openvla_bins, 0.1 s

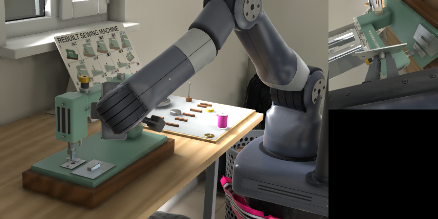R -118 5 1140, -19 2 98, -2 100 -2, 15. Base. Camera 558, 4 -95 -29

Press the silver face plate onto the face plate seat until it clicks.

110 134 124 138 123 117 1 128 128 128
